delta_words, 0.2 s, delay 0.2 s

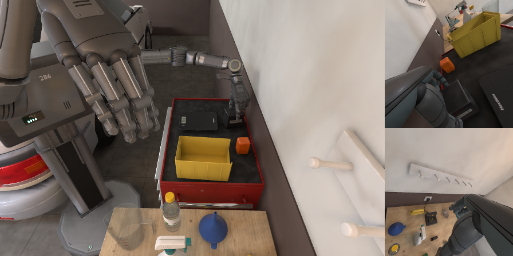R -107 193 281, 0 100 0, 69 0 -72, 114, tips 18 -13 147, 25 124 148, 5 125 149, -15 125 145, -33 123 122. L 238 696 940, 0 100 0, -20 0 98, 60, tips 18 -2 148, 18 -108 149, 8 -52 88, -12 -48 78, -25 -47 70. Camera 790, 0 66 76, 100 -1 0

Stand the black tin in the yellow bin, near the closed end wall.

R right 0 L right 0 close 6t500497500i500506500m500500500r500500501l500500501
